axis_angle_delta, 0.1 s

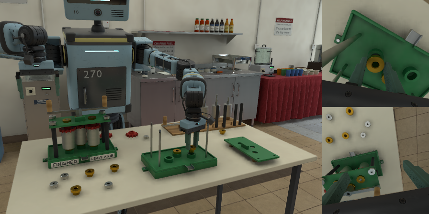R 442 -303 327, 0 1 -100, -1 -100 -1, 110. L 588 272 83, 0 0 -100, 25 -97 0, 35. Base. Camera 1473 -272 540, -88 39 -27, 40 91 1

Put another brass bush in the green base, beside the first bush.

right position: 0.0 0.0 0.0
left position: 0.0 -0.1 -0.6; rotation: -0.42 0.87 0.24 0.1; gripper: 0.0
base: 0.0 0.0 0.0
